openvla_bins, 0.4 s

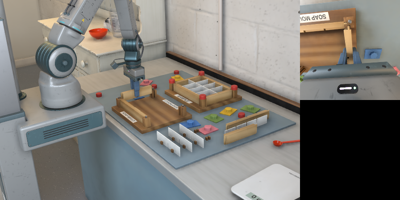R -64 -31 1786, 6 92 39, -50 -31 80, 15. Base. Camera 742, -5 -92 -39

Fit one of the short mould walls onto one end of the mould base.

129 145 136 128 128 128 22 128 128 128
